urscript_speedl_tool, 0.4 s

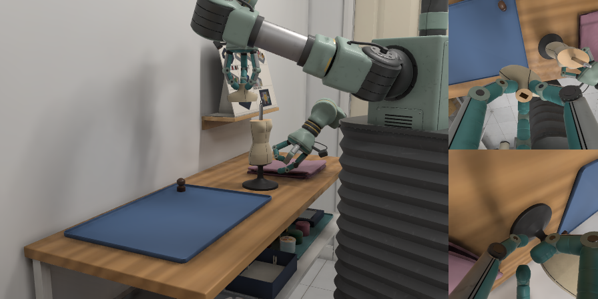R 182 338 1414, -61 77 -20, -73 -64 -24, 10, tips 0 0 147, 16 10 108, -17 10 108. L 50 60 1280, 0 100 0, 16 0 99, 20, tips 0 18 146, 15 -9 146, -17 -9 146. Base. Camera 1228, 0 19 98, 100 1 0

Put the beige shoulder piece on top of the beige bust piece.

speedl(in_tool([-0.001, -0.001, -0.001, 0.00, 0.00, 0.00]), a=5) # right
rq_move(238) # right
set_thumb([0.000, 0.000, 0.000]) # right
set_index([0.000, 0.000, 0.000]) # right
set_middle([0.000, 0.000, 0.000]) # right
speedl(in_tool([-0.086, 0.192, 0.005, 0.00, 0.01, -0.60]), a=5) # left
rq_move(245) # left
set_thumb([0.000, 0.000, 0.000]) # left
set_index([0.000, 0.000, 0.000]) # left
set_middle([0.000, 0.000, 0.000]) # left
set_base([0.000, 0.000, 0.000])
